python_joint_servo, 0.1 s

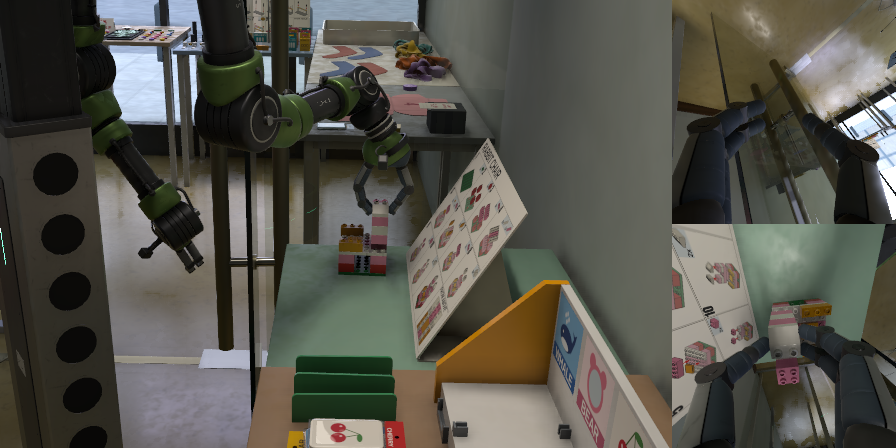R joints -23 3 89 -33 -75 -114, 500 -97 904, -3 4 -100, -78 62 5, 28, tips 0 -22 145, 12 23 146, -12 23 147. L joints -56 -14 54 -44 -100 1, 242 270 724, 43 46 -78, -19 89 42, 41, tips 0 29 145, 12 -28 147, -12 -28 147. Torso joints 785. Base. Camera -406 -1196 1436, 54 75 -37, 81 -58 2
right.servo_j([-0.405, 0.057, 1.555, -0.581, -1.304, -1.989])
right.gripper.move(0.028)
right.move_thumb(0.000, -0.022, 0.145)
right.move_index(0.012, 0.023, 0.146)
right.move_middle(-0.012, 0.023, 0.147)
left.servo_j([-0.971, -0.239, 0.944, -0.776, -1.741, 0.014])
left.gripper.move(0.041)
left.move_thumb(0.000, 0.029, 0.145)
left.move_index(0.012, -0.028, 0.147)
left.move_middle(-0.012, -0.028, 0.147)
torso.move(0.785)
base.move(0.000, 0.000, 0.000)

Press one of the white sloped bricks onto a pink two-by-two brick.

right.servo_j([-0.406, 0.053, 1.558, -0.581, -1.306, -1.988])
right.gripper.move(0.031)
right.move_thumb(0.000, -0.024, 0.144)
right.move_index(0.012, 0.024, 0.146)
right.move_middle(-0.012, 0.024, 0.147)
left.move_thumb(0.000, 0.029, 0.146)
left.move_index(0.012, -0.029, 0.146)
left.move_middle(-0.012, -0.029, 0.146)
